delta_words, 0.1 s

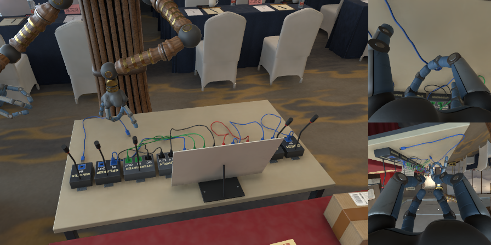R -751 740 1127, 90 43 7, 28 -70 66, 38, tips 0 -29 179, 29 0 179, 0 29 179, -29 0 179. L -354 884 1217, 0 100 -1, 48 1 88, 0, tips 0 8 164, 116 0 177, 1 -8 164, -119 0 176. Base. Camera 965, 0 60 80, 100 0 0

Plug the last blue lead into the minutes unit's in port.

R right 0 close 1t500500500i500500500m500499500r500500500 L right 39 up 2 away 17 ccw 8t500487489i500500500m500520483r500500500 B500500500
